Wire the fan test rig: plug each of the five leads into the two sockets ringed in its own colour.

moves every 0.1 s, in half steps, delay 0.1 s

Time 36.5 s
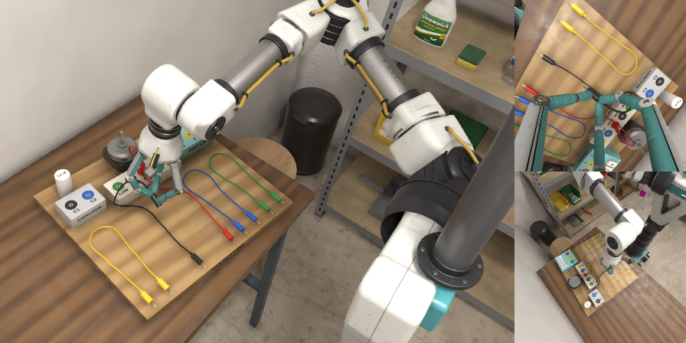C548 R469709422479597511423477559009t500478700i506501696m495500696e557622469

R465486562538494550500e537510524
R463500565538494550500
R463512565536494548500
R463534561531496539500
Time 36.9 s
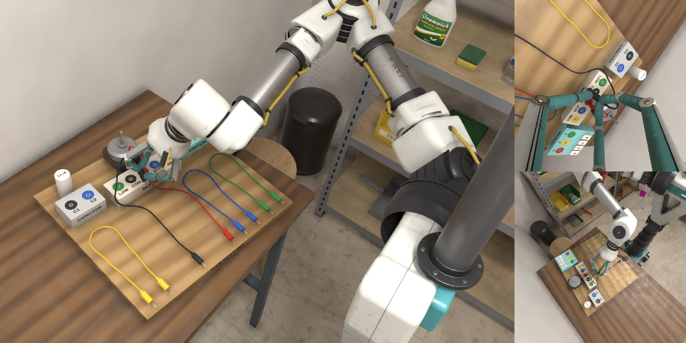C548 R461707435452582531433443547009t500478700i506501696m495501696e562626473

R466554556523496530500
R474568541514498519500e500566514
R485566524
R493544509
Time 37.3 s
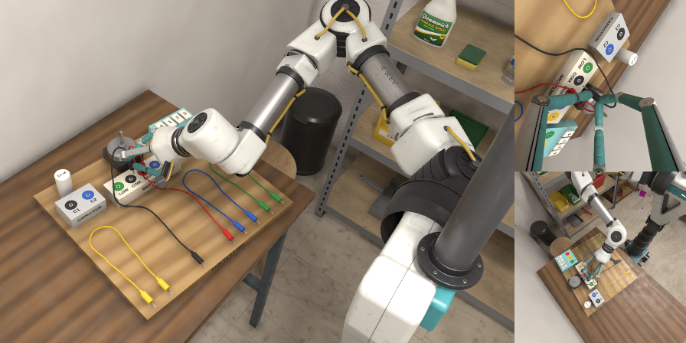C548 R455716445439569540443427538009t500478700i506501696m495500696e562637475

R498520500
R500504498
hold
hold
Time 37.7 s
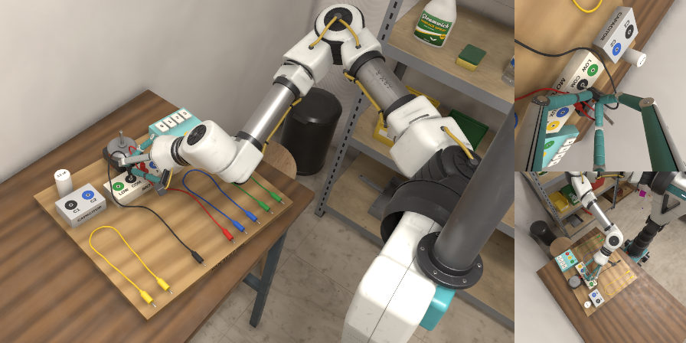C548 R454720446438568540443426537009t500478700i506501696m495500696e561639475

hold
hold
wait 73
R506502495511500511500
R509506491523500522500
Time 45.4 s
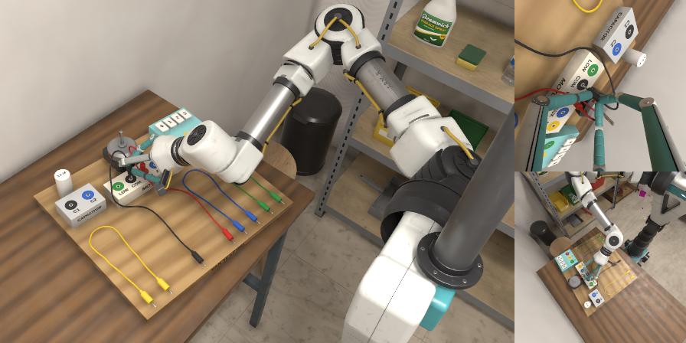C548 R454720446438567540444426537009t500478700i506501696m495500696e561640475

R513510487530500531500e490576501
R511508487530500531500e494600499
R509506489523500524500e502588502
R505506493e508560503
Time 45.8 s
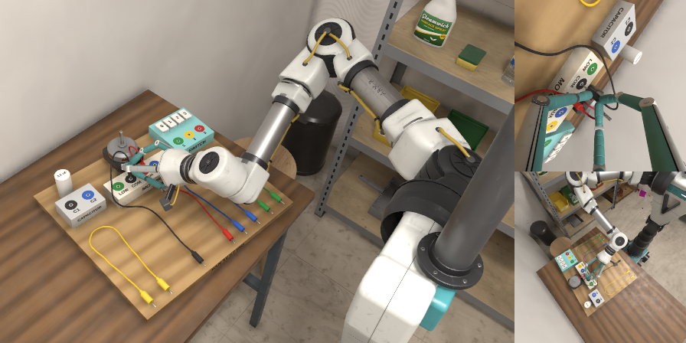C548 R455720445429549549457413524009t500478700i505501696m495500696e560654475

R502506496e508532503
R500508498
R502510498
R502514496
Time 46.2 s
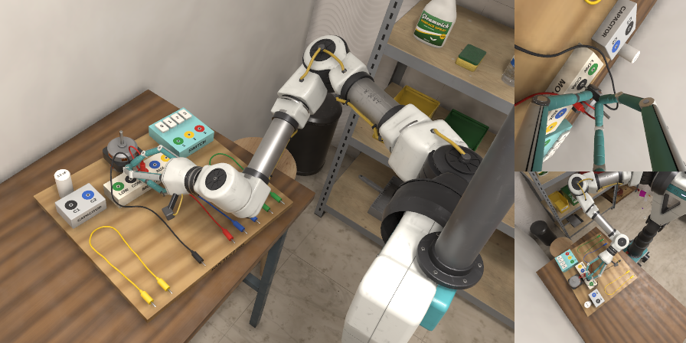C548 R455722445427545551460411521009t500478700i505501696m495500696e560659475

R503518494
R505520493
R505524493
R506526495
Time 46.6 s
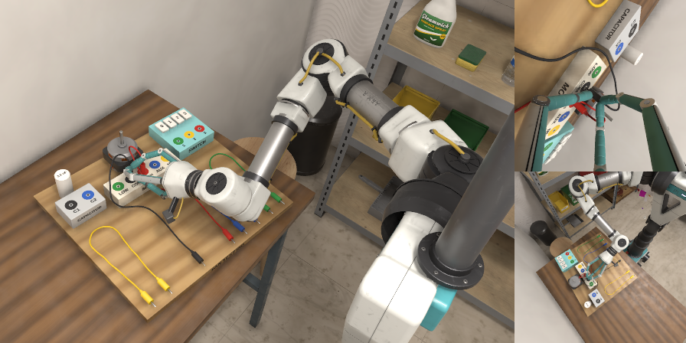C548 R456724444426544551461410521011t500478700i505505697m494504697e560661475

R506530495
R506528495
R506528497
Re500502500
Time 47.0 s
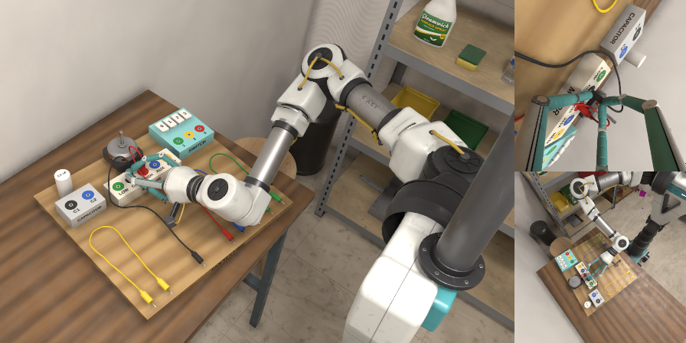C548 R457727444426543551461410520017t500478700i505510697m494509698e560663475

R502516500t500499499i487488494m514488493
R500506500t500497500
R498498502t500495500
R498492502t500494501
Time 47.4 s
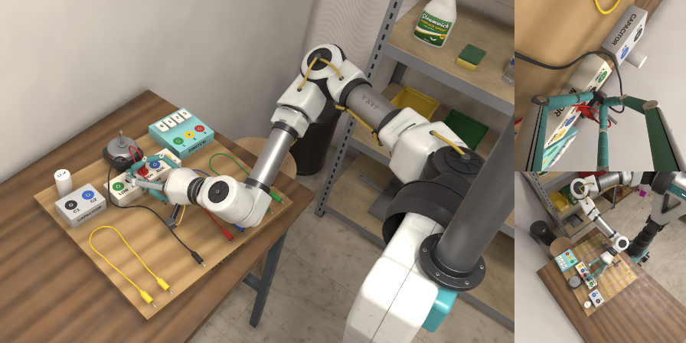C548 R456726444426544551461410520016t500477699i505509697m494508698e559662475

R498494502i487491494
hold
hold
hold
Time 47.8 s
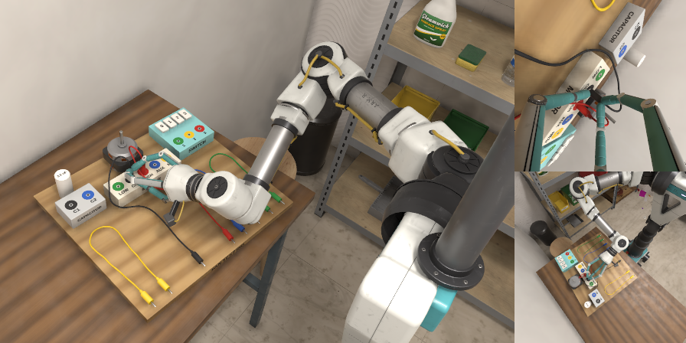C548 R456725444426544551460410521015t500473700i505505696m494504697e560662475

hold
R502502498
hold
hold
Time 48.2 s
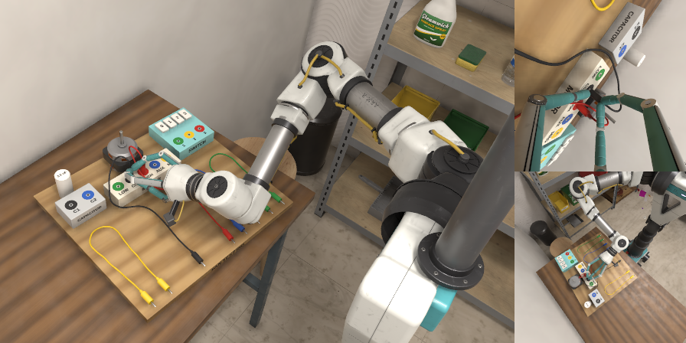C548 R456725444426544551460411521015t500473700i505505696m494504697e560661475

R502510498
R502516498
R504522498
R506526495
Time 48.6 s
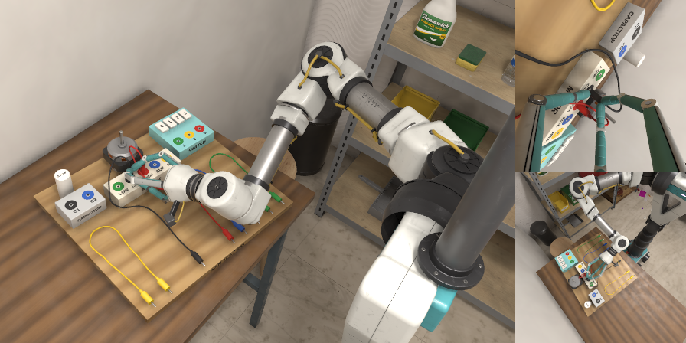C548 R456726444426544551461410521016t500474700i505506696m493505697e560662475

R506528495t500506500
R508530495t500506500i487490494m514489493
R504528496t500505501i488488494e498506498
R500526498t500500501i487489494m515488493
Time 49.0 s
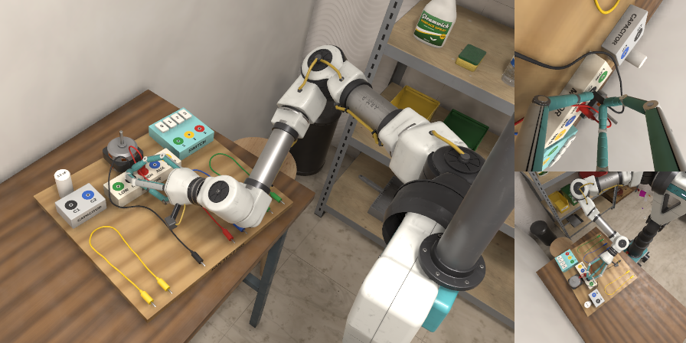C548 R457727444426543552462410520016t500482699i505511697m492510698e560664474

R498524500t500494501i488490495
R496512502t500481503
R500512502t500479504
Rt500476505
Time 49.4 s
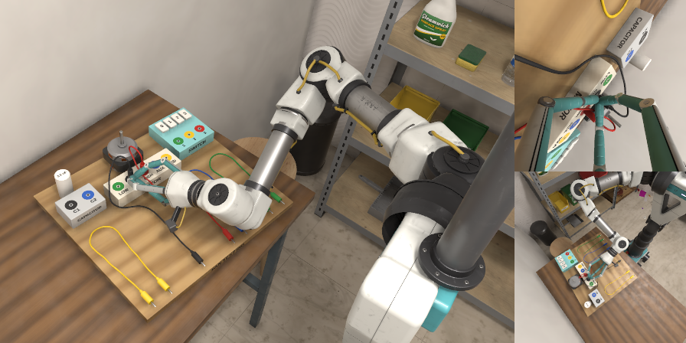C548 R457729444426544551461410521000t500490696i503502695m495501695e559664474

Rt500476505
R500500498500500500500
R500500498t500476505
Rt500476505
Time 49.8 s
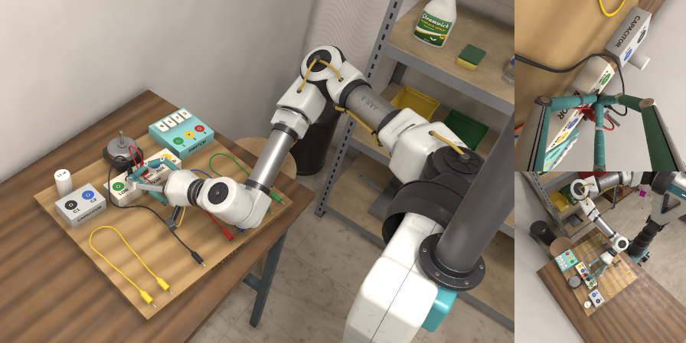C548 R457728444426544551461410521004t500483698i503501695m495500695e560664474

Rt500476504
Rt500476504
Rt500476504
Rt500476504
hold
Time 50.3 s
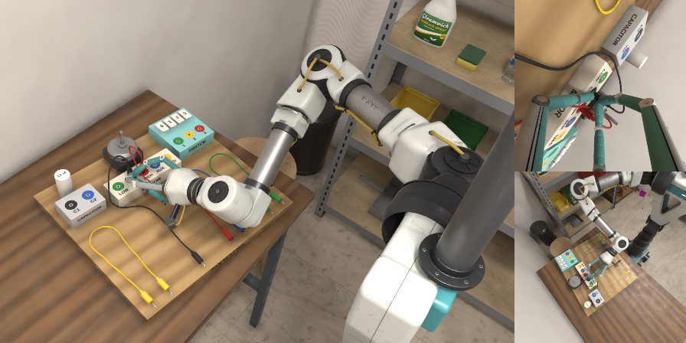C548 R456727444426543551462410520006t500481698i503501695m495500695e560663475

Rt500476504
hold
R502512498495500491500t500502501i512508504m489509504
R498508500488500479500i513508504
R494498503481500470500t500500502i511507504e509454509
R492488505476502464500
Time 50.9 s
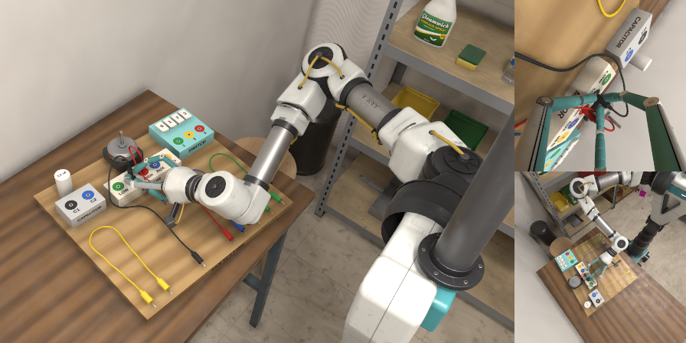C548 R457729444430553548453415526019t500487698i515509699m485509699e560660475

R491484505474502463500t500495502
R491484505473500461500t500495501
R490482503474500463500t500495501e498438498
R490482503474500463500t500498500e493440495
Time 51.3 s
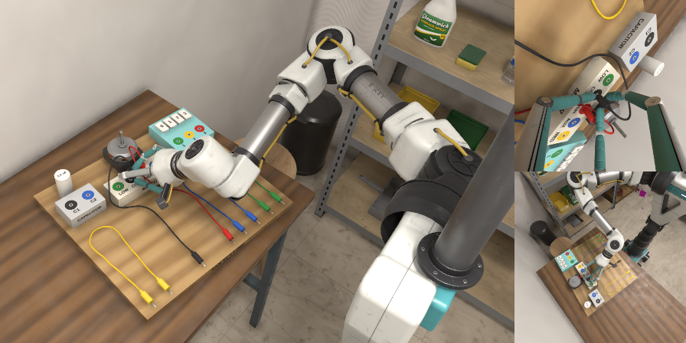C548 R456728445446574539436433538023t500481700i516509700m485507699e560650476

R488484503474500463500t500501500e487444489
R489486505474502463500t500502499m500503501
R487486506474502463500m499504501
R487486506473500461500m499505501
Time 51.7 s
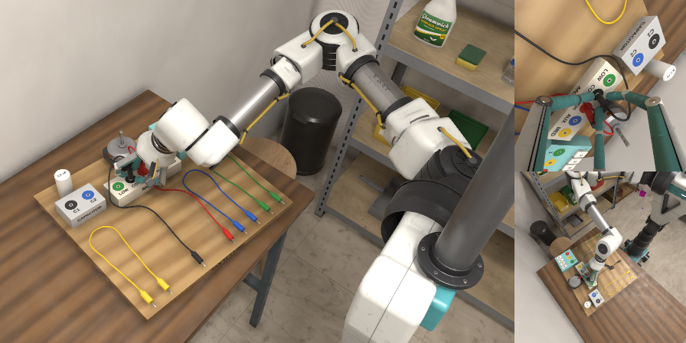C548 R455727445464590526424456548022t500482699i516509700m486506699e557641473

R487488508473500461500
R487490508473500461500m498505501
R489490507474500463500
R489490505474500463500m498502501
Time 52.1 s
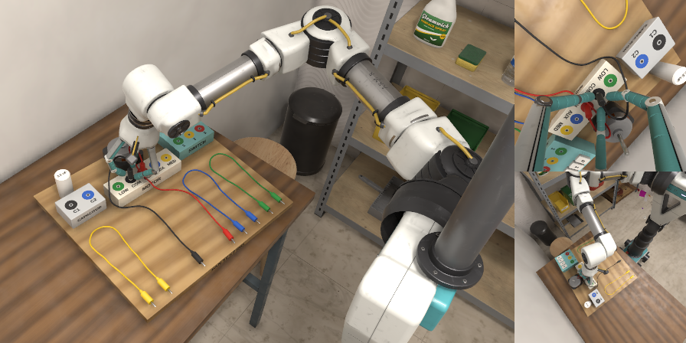C548 R454726446487599510417483553024t500482699i516509700m485511700e550638468

R492492503476500468500
R496496498m498500500
Rm499499500
R502496498500500498500m500498499
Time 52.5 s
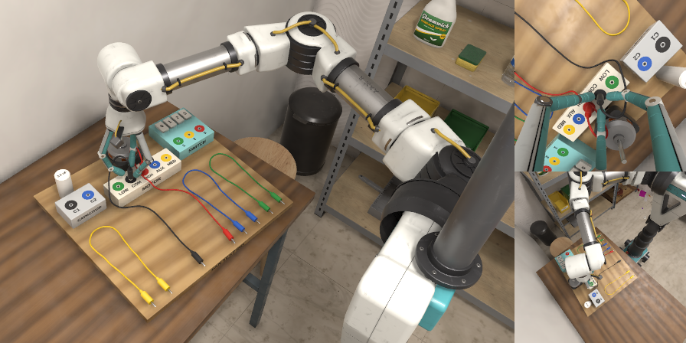C548 R454726446500600500416501554025t500482699i516509700m483511700e544640464

Rm501498499
hold
hold
R502492498
R500486498502502502500
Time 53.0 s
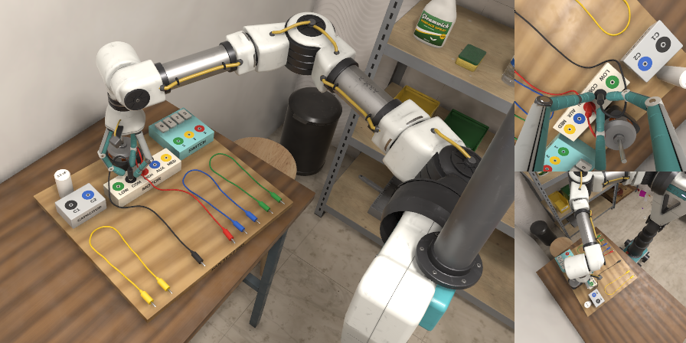C548 R454725446501600500416501554023t500482699i516509700m484510699e543640464

hold
hold
R502496498
hold
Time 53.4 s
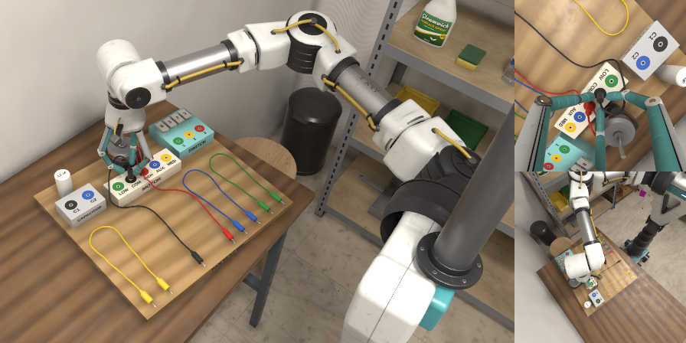C548 R454724446500600500416500555023t500482699i516509700m484509699e544639464

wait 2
Rt500502500i498498500m502499500
Rt500505500i496497500m504498500
Ri496497500m503498500
Rt500505500i495498500m503497500
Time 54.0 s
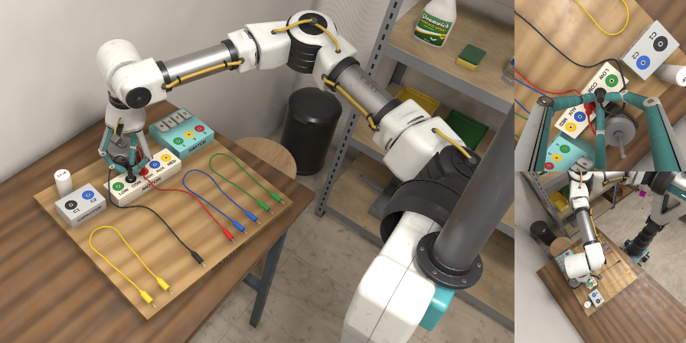C548 R454724446500600500416500555015t500487699i512507700m487508699e544639464

Rt500505500i495498500m503497500
Rm504498500
Rt500501500i499499500m501500500
Rt500508497i490493496m508495497
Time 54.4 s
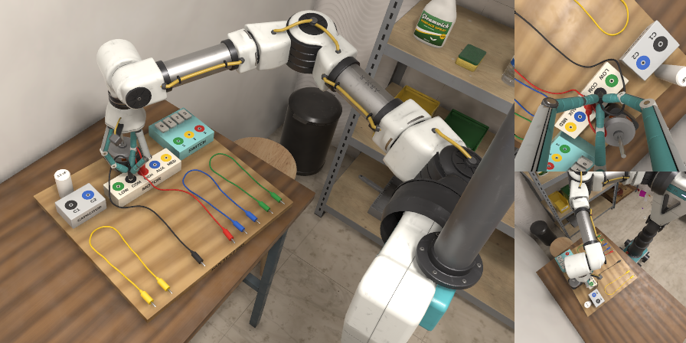C548 R454724446500600500416500555008t500491700i509506700m491505699e544639464

R500500496m508495497
R502506496
R502514496
R504520496e498510500
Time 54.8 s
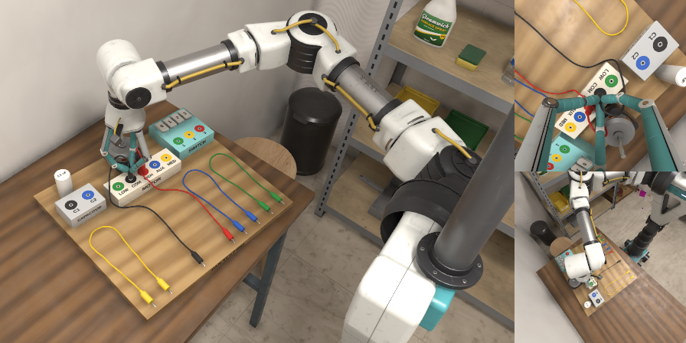C548 R454724446500600501416499555003t500493698i507504699m492504698e544639464

R504526496e498512500
R504530496e498512500
R504534498
hold
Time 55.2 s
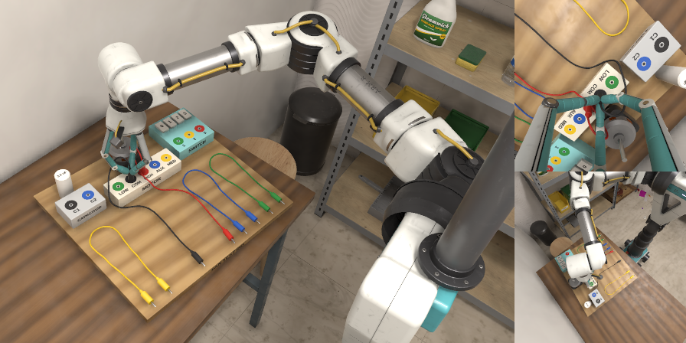C548 R454725446499600501416499555003t500493698i506504698m492504698e543639464

R502522500
R502512500
R502502500
R502500500
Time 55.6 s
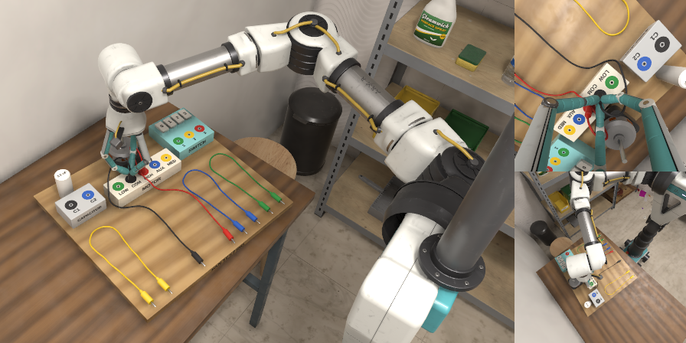C548 R454725446500600500416499555003t500493698i507504698m493504698e543639464

hold
hold
R502498498
hold
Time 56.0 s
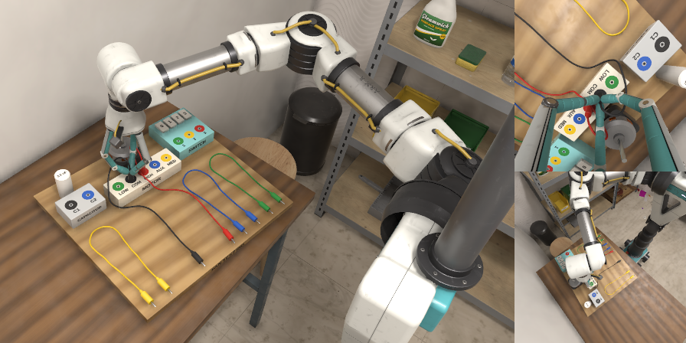C548 R454725446500600500416500555003t500492699i507504699m493504698e543639464

hold
Rt500508498i490494496m509495497
R502498498t500509497i488493495m510494496
Rt500510496i487493494m511494495
Rt500511496i486492494m513493495
Rt500512496i485491494m514492494
Rt500513495i483490493m515491493
Rt500510496i486492494m512493494
Rt500500499i497498498m503499498
Rt500491500i507504500m493504500
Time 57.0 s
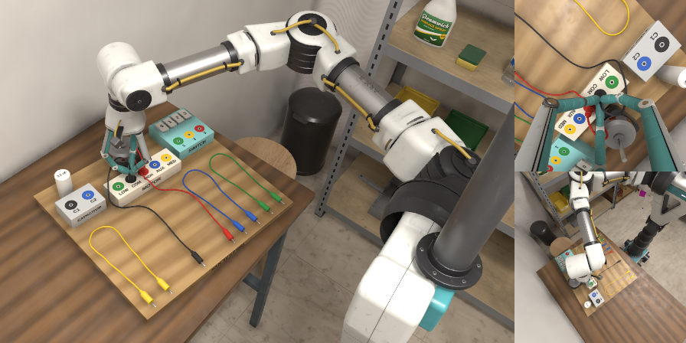C548 R454725446500600500416500555003t500492698i507504698m493504698e544639464

Rt500489501i510506501m490506501
Rt500490501i510506501m490506502
Rt500496501i505503501m496503501
Ri501501500
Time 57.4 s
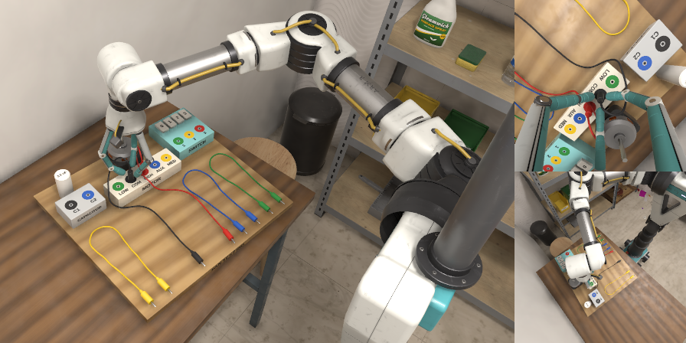C548 R454725446500600500416500555026t500481700i517510699m483510699e544639464

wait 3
R502486498
R502470498
R509450495498500498500
R525436489498500496500
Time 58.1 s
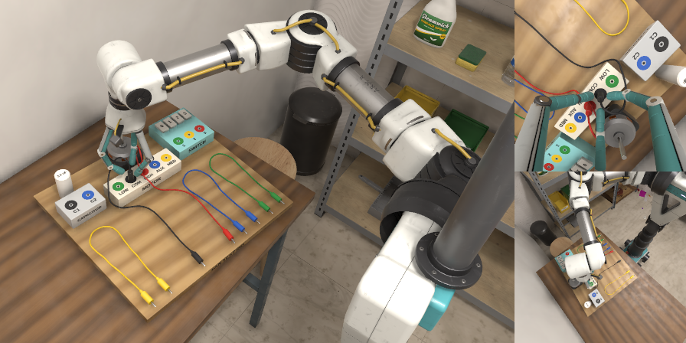C548 R454721446500600500416500555026t500481700i517510699m483510699e544637464

R557432486490504487500
R591434482483506478500e541472524
R623452482476510468500e550482531
R643470480472510463500e561492537
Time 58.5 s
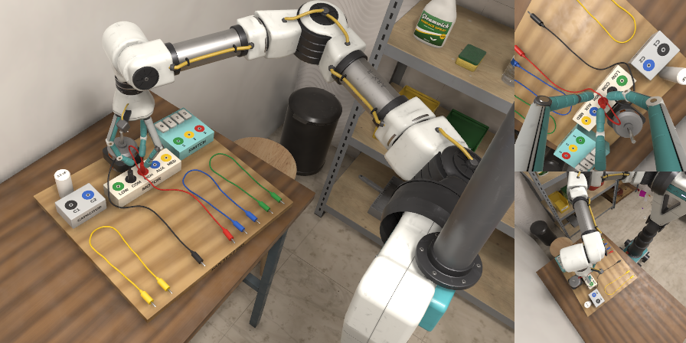C548 R466711443508599494418510556026t500481700i517510699m483510699e551632468

R655494481469510459500e567510543
R659512480467510457500e571524544
R657536482467512457500e569542543
R653554483467512457500e567550539
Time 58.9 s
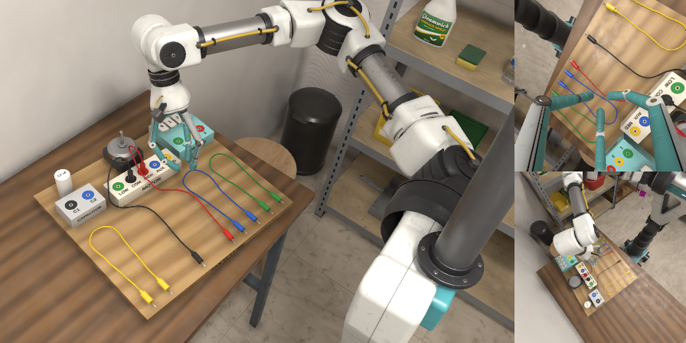C548 R494710439529592475427539557026t500481700i517510699m483510699e564635476

R639576484469510459500
R621592486471510461500
R591600488476508468500
R557596492486506479500
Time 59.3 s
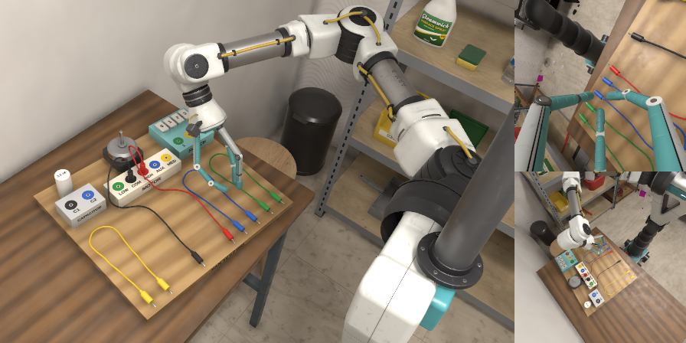C548 R519723435547576456443564551026t500481700i517510699m483510699e573646481

R530570495493502489500
R512538497
R504512496
hold
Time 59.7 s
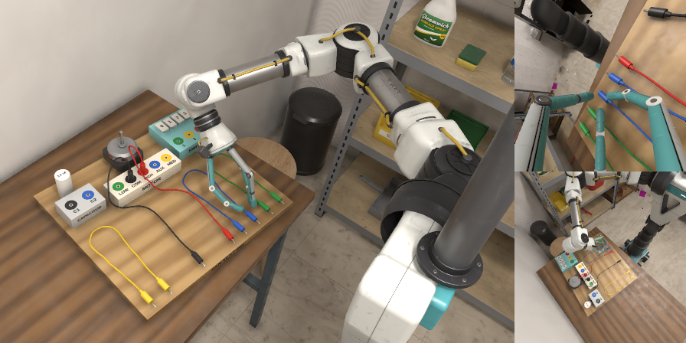C548 R524734434552570451449571549026t500481700i517510699m483510699e573652481

hold
R500500498t500501500
R500512496500500502500
R502526496500498502500t500510497i489493496m511493496
